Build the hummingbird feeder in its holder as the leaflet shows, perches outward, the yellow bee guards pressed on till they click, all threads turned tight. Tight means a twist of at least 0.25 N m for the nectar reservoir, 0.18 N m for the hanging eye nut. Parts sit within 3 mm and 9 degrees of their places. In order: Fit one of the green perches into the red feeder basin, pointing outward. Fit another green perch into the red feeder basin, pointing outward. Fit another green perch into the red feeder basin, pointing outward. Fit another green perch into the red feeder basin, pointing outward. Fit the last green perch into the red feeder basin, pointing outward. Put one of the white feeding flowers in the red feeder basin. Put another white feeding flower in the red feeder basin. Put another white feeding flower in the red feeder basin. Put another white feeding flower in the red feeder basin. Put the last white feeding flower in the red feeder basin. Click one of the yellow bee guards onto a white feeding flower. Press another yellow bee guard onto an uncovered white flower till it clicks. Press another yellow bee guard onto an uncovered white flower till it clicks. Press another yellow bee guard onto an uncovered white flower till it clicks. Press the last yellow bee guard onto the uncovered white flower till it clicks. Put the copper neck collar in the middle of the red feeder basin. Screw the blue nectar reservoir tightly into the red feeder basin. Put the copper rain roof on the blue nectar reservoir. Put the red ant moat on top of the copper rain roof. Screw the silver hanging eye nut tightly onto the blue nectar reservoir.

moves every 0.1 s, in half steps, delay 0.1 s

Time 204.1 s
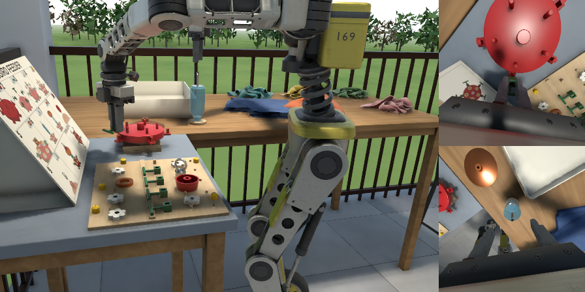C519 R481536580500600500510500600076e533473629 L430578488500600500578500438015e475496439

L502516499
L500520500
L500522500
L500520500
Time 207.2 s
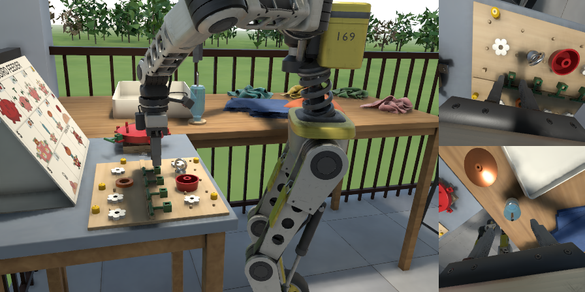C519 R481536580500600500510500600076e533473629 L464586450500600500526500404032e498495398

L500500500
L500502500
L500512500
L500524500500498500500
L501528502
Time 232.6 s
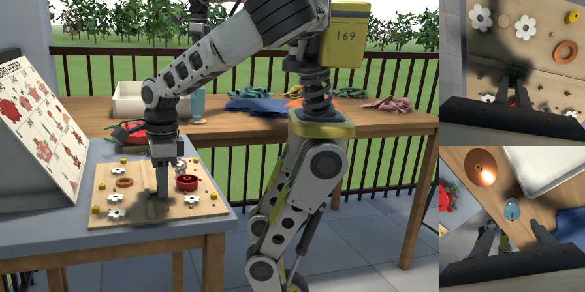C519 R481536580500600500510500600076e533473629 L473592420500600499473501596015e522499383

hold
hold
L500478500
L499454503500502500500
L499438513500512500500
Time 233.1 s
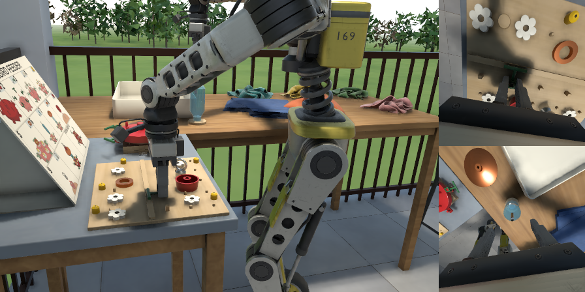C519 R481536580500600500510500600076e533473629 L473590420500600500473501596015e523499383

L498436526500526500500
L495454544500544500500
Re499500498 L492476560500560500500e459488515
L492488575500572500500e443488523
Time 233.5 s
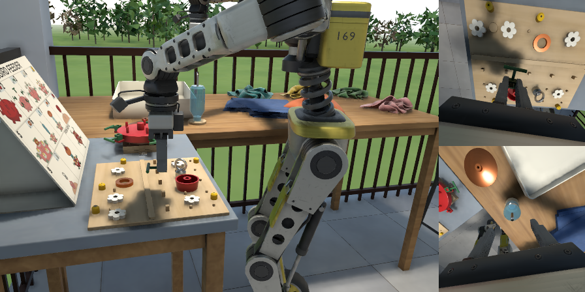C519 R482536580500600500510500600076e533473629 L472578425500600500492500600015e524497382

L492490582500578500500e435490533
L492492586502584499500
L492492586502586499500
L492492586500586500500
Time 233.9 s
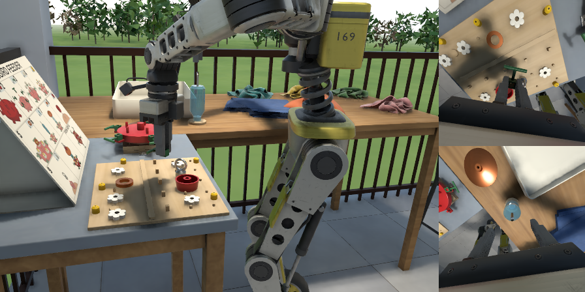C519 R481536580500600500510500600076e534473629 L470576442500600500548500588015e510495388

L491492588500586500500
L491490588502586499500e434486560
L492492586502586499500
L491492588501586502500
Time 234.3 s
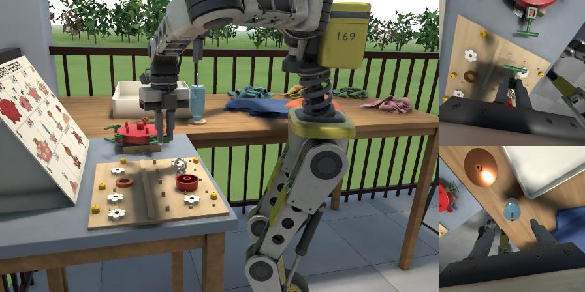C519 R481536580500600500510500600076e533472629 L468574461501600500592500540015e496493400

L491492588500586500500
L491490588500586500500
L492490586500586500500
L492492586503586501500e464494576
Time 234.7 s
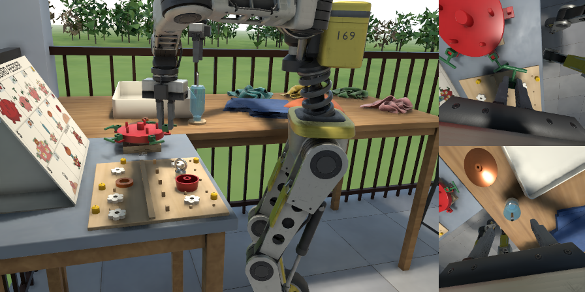C519 R481536580500600500510500600076e533472629 L466572480500600499597499476015e484492415

L491492585503584501500
L491492580500580500500
L493494577500576500500
L493510567501566502500
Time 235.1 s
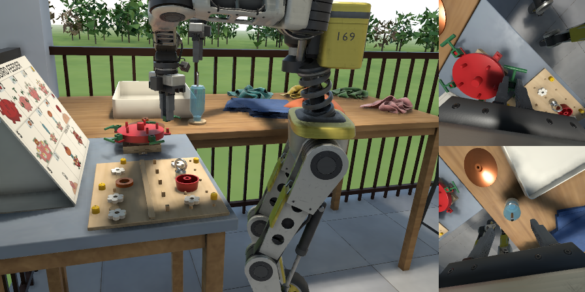C519 R481536580500600500510500600076e534473629 L465570499500600499565499424015e477492432

L495526554501554502500
L496536534500532500500
L499538513500514500500
L499526503
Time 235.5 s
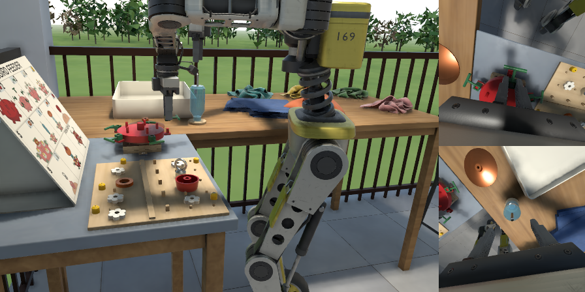C519 R481536580500600500510500600076e534473629 L463575510500600499531499405015e475496444

hold
hold
hold
L501502497
L501508497
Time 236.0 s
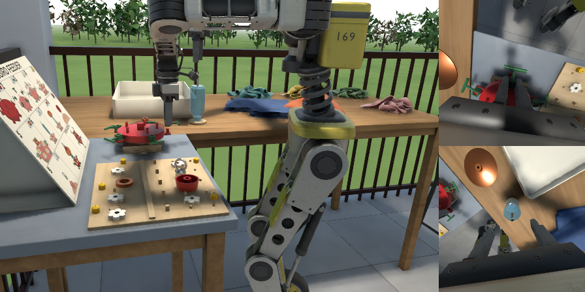C519 R481536580500600500510500600076e534473629 L463578511500600500529500404015e474498444

L502516499
L500520500
L500520500
L500520500
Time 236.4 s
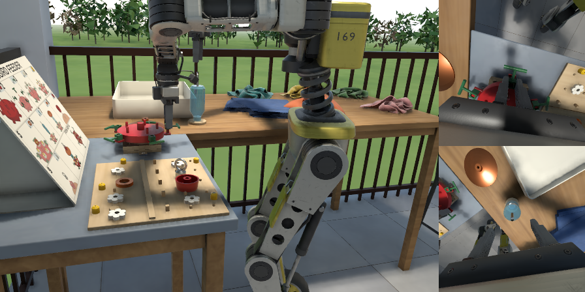C519 R481536580500600500510500600076e534473629 L464581511500600500529500404015e475499445

L500512500
L500504500500502500500
hold
hold
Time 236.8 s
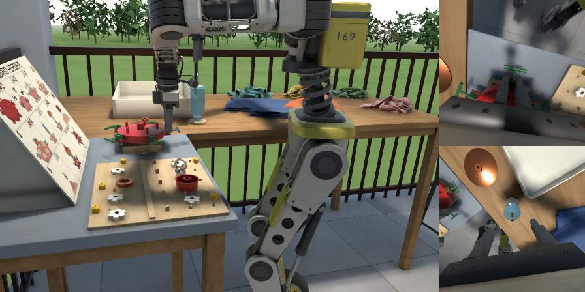C519 R481536580500600500510500600076e534473629 L464583511500600500528500404015e475501445

L500502500500500500514
hold
L500500500
hold
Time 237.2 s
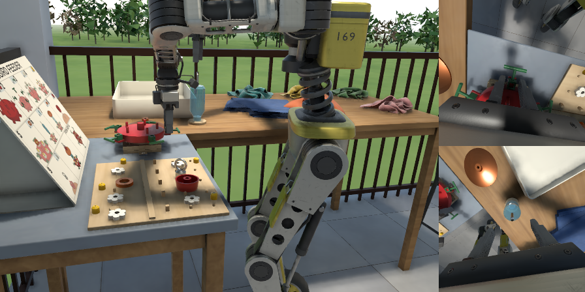C519 R481536580500600500510500600076e534473629 L464584511500600500528500404029e475501445

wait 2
L501476497500496500500
L502454489500490500500
L509448466500468500500
L517458439500446500517
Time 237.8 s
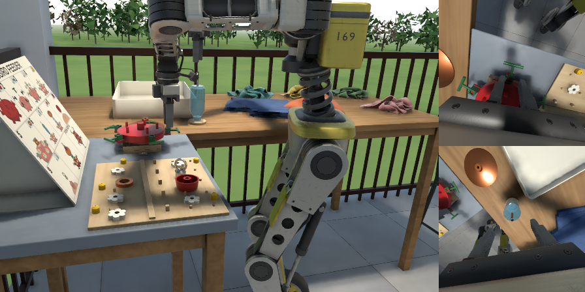C519 R481536580500600500510500600076e534473629 L464577509500600500534500406029e475498443

L521480419500430500500e519476423
L523502408500420500500e526488416
L526514404499414498500e533498411
Re498502501 L526516401501412497500
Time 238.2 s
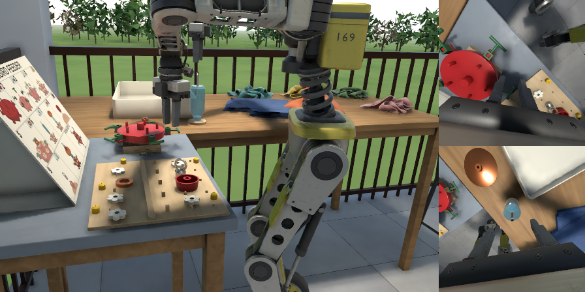C519 R481536580500600500510500600076e534473629 L469574491499600500578500437029e479493427

L526518401500412500500
L526518404500414500500
L523524418499426498500
L518534436499442498500
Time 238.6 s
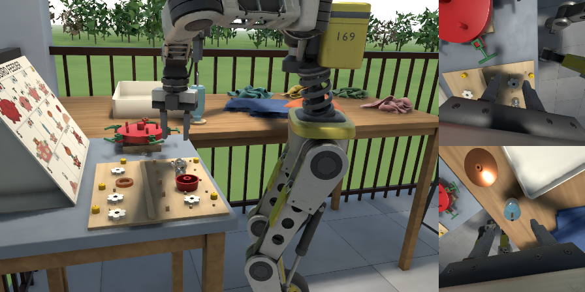C519 R481536580500600500510500600076e533473629 L474578470500600501600500497046e489495407

L511540462500466500500e520514480
L503542483500486500500
L499526496
hold
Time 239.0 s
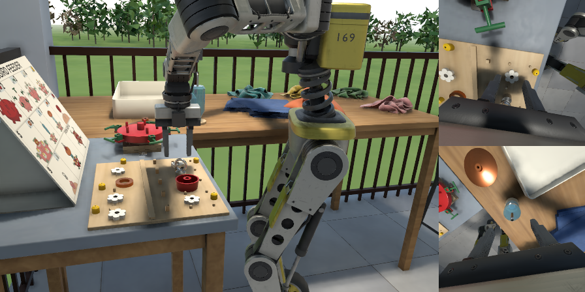C519 R481536580500600500510500600076e534474629 L476586463500600500598500519046e495498401

L500500500498500501500
hold
hold
L498512501
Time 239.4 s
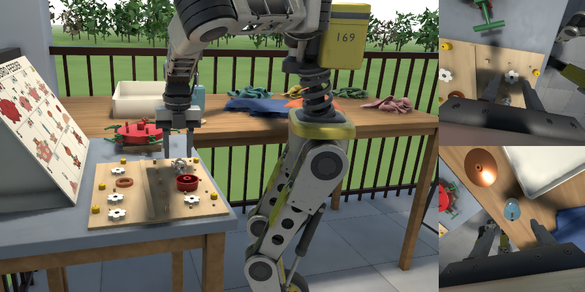C519 R481536580500600500510500600076e534474629 L476587463500600500598500519046e495499401

L498524501
L500528500
L500524500
L500514500
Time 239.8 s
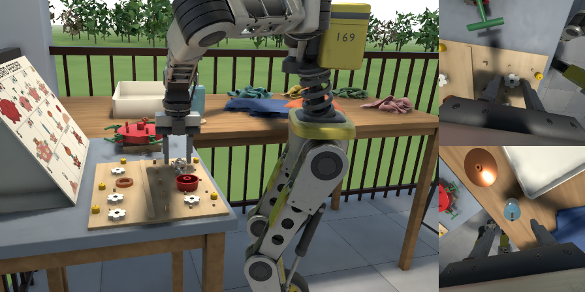C519 R481536580500600500510500600076e534474629 L476591463500600500598500519046e494501402

L500506500
hold
hold
L500500500500500500460
L500500500500500500460
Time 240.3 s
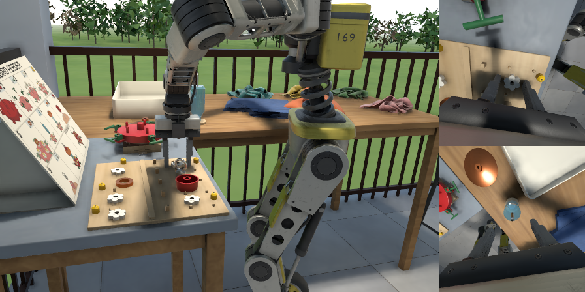C519 R481536580500600500510500600076e534474629 L476593463500600499598500519046e493502403

L500500500500500500460
L500500500500500500490
L500500500500500500490
L500500500500500500490
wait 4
L499476503
L494450506500498500500
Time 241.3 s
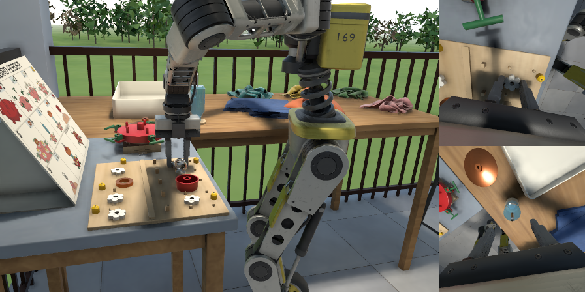C519 R481536580500600500510500600076e534474629 L476593463500600499598500519032e493502403

L478436521500488500500
L461436540500478500500
L443446559500468500500e458476549
L431460574500460500500e450482569
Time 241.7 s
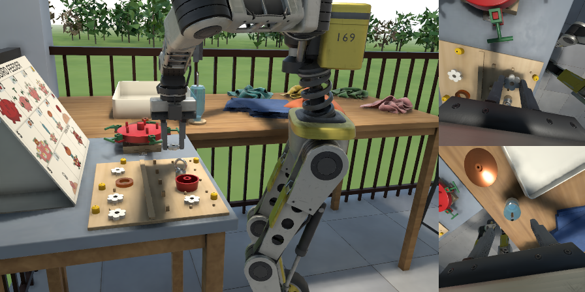C519 R482536580500600500510500600076e534474629 L472580467500600500596500527032e492497404

L422466582500456500500e449490579
L421468583500454500500e453496586
L421466583501454502500e460496589
L422468582501454502500e467492591
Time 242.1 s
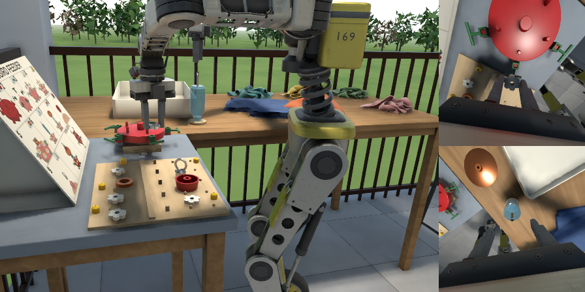C519 R481536580500600500510500600076e533473629 L455572484500600499583500556032e481494421

L423468579501456502500e472498595
L427472574501458502500e479504593
L439500564500464500500e486514588
L450528552500472500500
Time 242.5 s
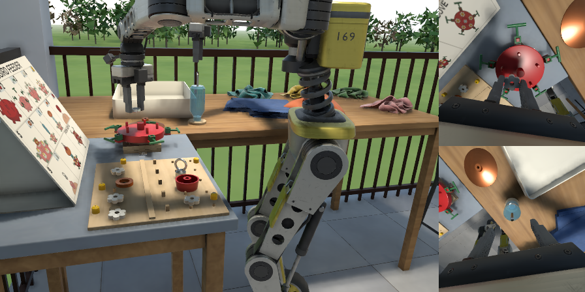C519 R481536580500600500510500600076e533473629 L439565502501600500560500580032e475494441

L470544527499484503500
L488544508
L497528499
L499512498500500500500
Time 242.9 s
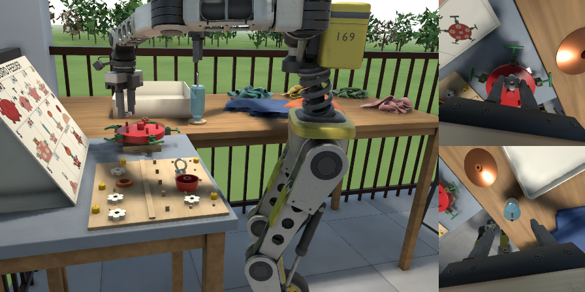C519 R481536580500600500510500600076e533473629 L432573509500600500548500588032e474500453

hold
L500500500
L500502500
L500514500
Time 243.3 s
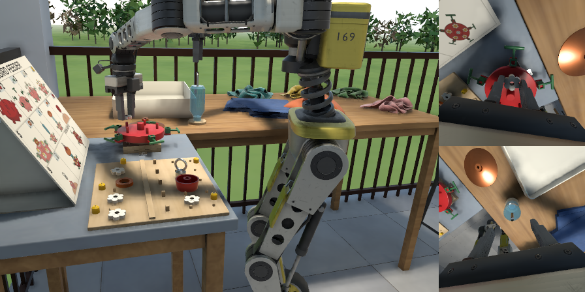C519 R481536580500600500510500600076e533473629 L432574509500600500548500588032e474500454

L500526500
L500532500
L497530499
L499518498
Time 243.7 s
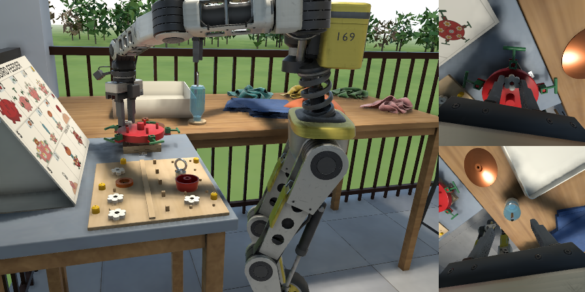C519 R481536580500600500510500600076e533473629 L432579509500600500548500588032e474503455

L500506500
hold
hold
L500500500500500500512
hold
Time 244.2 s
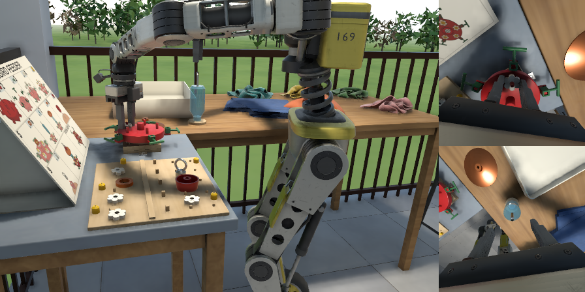C519 R481536580500600500510500600076e533473629 L432581509500600500548500588032e475504455

hold
hold
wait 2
L501478497
L501458490
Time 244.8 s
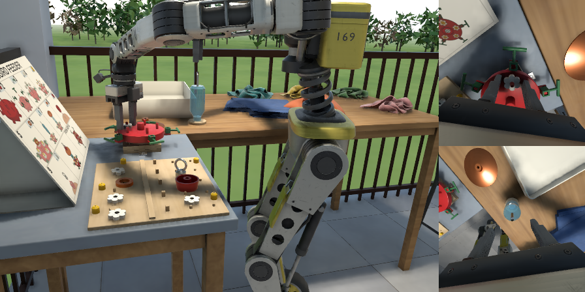C519 R481536580500600500510500600076e533473629 L432581509500600500548500588044e475504455

L505448468500498500500
L509454441500496500503
L511474419500494500500
L514498405500492500500
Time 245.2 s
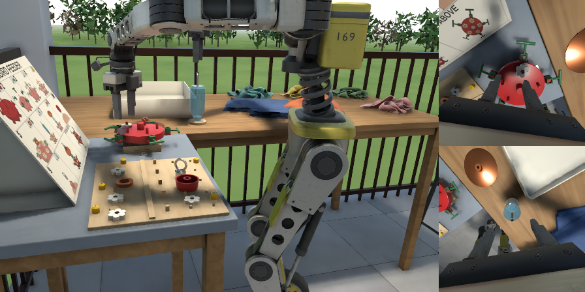C519 R481536580500600500510500600076e533473629 L433570500500600500546500589047e474498446

L516512394500492500500
L517514388501492497500
L517514388501492497500
L517514391500494500500
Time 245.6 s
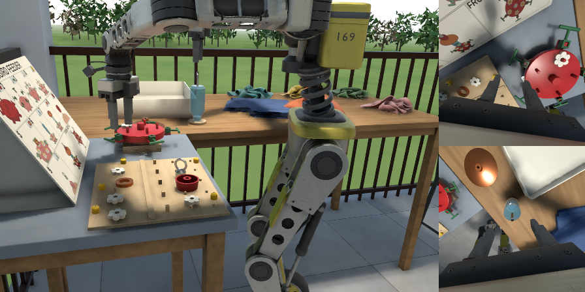C519 R481536580500600500510500600076e534473629 L437572477500600500541500591047e479497425

L516514394500494500500e540492426
L516518401499494498500e542494436
L512534420499494498500
L509552441
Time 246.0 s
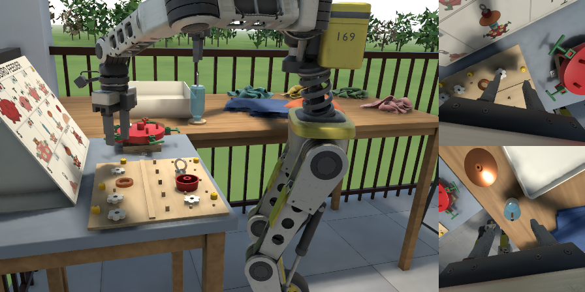C519 R481536580500600500510500600076e534473629 L440576455500600500536500593047e488496409

L502552467498498501500
L501544487
L501526497
hold
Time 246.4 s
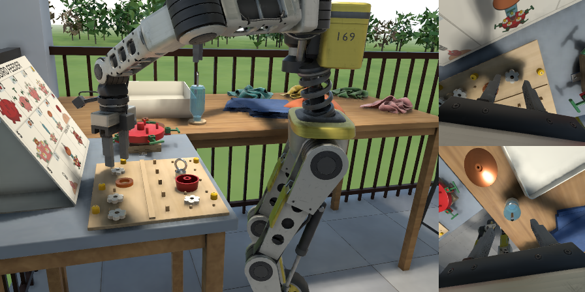C519 R481536580500600500510500600076e533473629 L441587448500600500535500594047e491500406

hold
hold
L500510500
L498522501500498500500
L498528501
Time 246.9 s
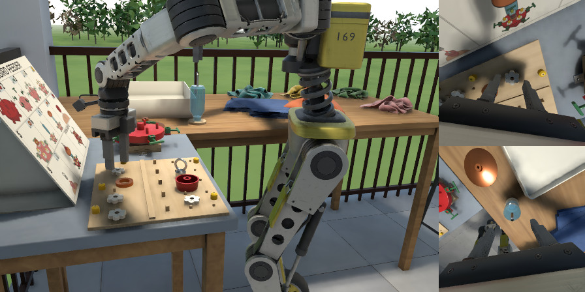C519 R481536580500600500510500600076e533473629 L441588448500600499535501594047e490501406

L500524500
L500514500
hold
hold
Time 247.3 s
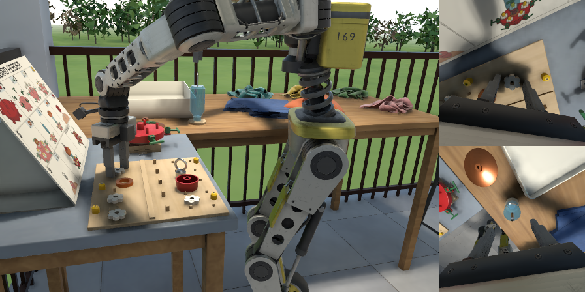C519 R481536580500600500510500600076e533473629 L441592448500600499534501594047e490504408

L500500500500500500460
L500500500500500500460
L500500500500500500460
hold
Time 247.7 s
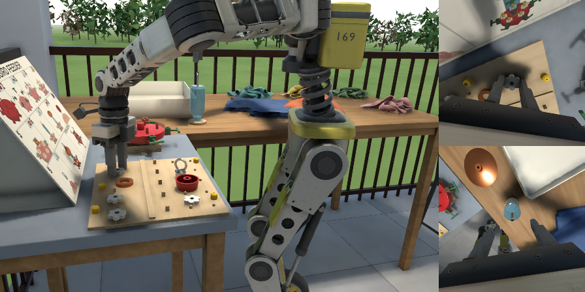C519 R481536580500600500510500600076e533473629 L441592448500600499534501594032e490504408

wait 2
L499478503500498500500
L499458510500494500500
L497450528500484500500
L495454551502472499500
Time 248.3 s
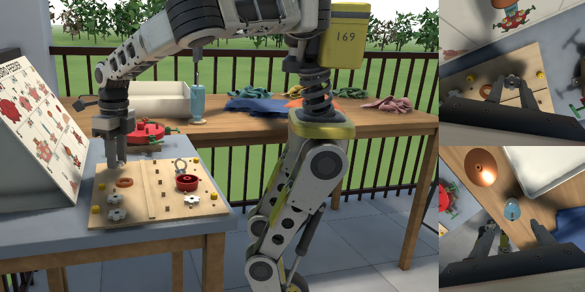C519 R481536580500600500510500600076e533473629 L441587450500600500531501595032e490502407

L492458575502460499500
L491460592499450498500
L489460600499446498500e460482567
L489460603500444500500e462478573
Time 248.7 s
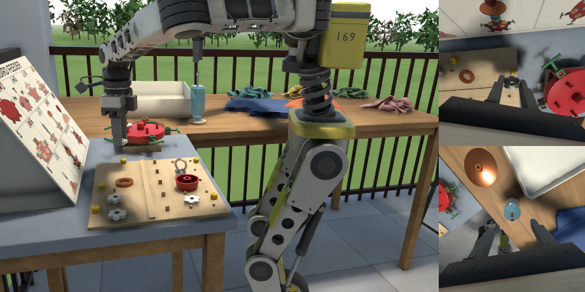C519 R481536580500600500510500600076e533473629 L439577467501600500499500600032e485499414

L489462600501444502500e468484571
L491464595501448502500
L491476580500456500500
L494494564500466500500
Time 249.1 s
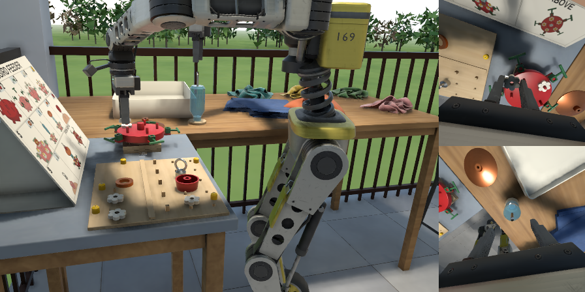C519 R481536580500600500510500600076e533473629 L437569488500600500461500592032e478495430

L496518538500478500500
L498530516
L499524503
hold
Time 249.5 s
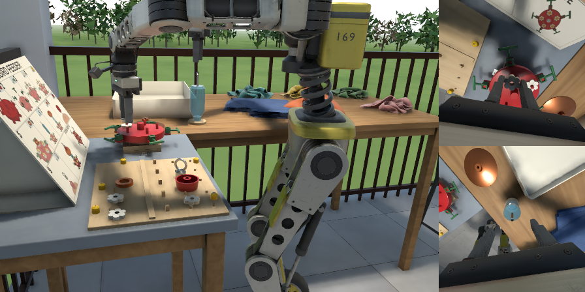C519 R481536580500600500510500600076e533473629 L436573495500600500449501586032e475497439

hold
hold
L499502498500498500500
L497508499
L499518498
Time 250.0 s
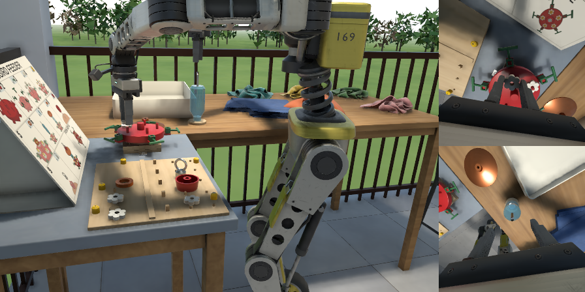C519 R481536580500600500510500600076e533473629 L436574495500600500448500585032e475498439

L500524500
L500528500
L500528500
L500516500
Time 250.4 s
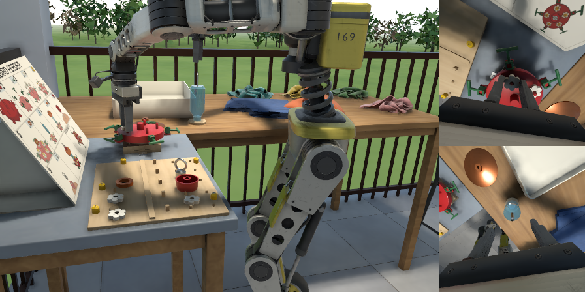C519 R481536580500600500510500600076e533473629 L436579495500600500448501585032e475500440

hold
hold
L500500500500500500512
hold
hold
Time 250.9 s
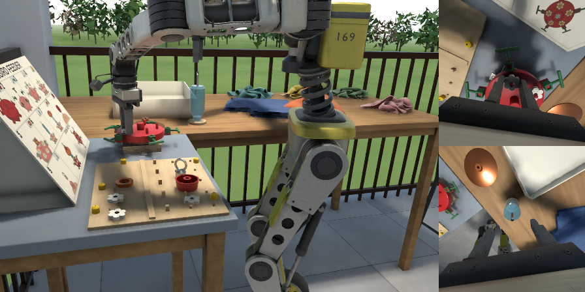C519 R481536580500600500510500600076e533473629 L436580495500600500448500585033e475502440

hold
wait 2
L501476494500502500500
L502454484500506500500
L507456460500518500500
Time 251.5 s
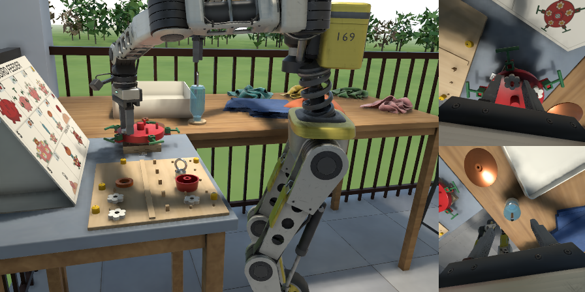C519 R481536580500600500510500600076e533473629 L436579495500600500449501586044e475501439

L513472432500528500503
L515490406500538500500
L517504391500544500500
L518510383500548500500
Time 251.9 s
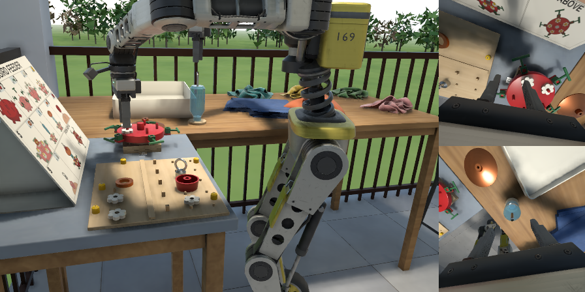C519 R481536580500600500510500600076e533473629 L438572481500600500466500594047e479496426

L520510381499550498500
L520510381499550498500e553494420
L519510380500548500500e557494427
L519510380500548500500
